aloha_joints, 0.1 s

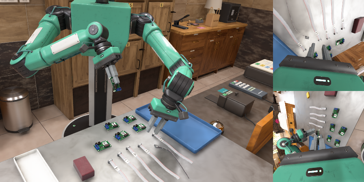R joints 69 12 -58 103 -137 89 -70, 638 75 235, 57 35 -75, -41 -66 -63, 6. L joints 64 26 -44 63 -108 98 31, 749 224 90, 0 -35 -94, 9 -93 35, 26. Torso joints 587. Camera 1416 43 608, -88 13 -46, 10 99 9
[1.119, 0.455, -0.773, 1.096, -1.891, 1.703, 0.535, 0.23, 1.200, 0.208, -1.013, 1.795, -2.390, 1.556, -1.217, 0.05, 0.587]

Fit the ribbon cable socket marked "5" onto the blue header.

[1.122, 0.488, -0.776, 1.055, -1.888, 1.674, 0.406, 0.23, 1.220, 0.161, -1.030, 1.761, -2.409, 1.541, -1.206, 0.00, 0.586]
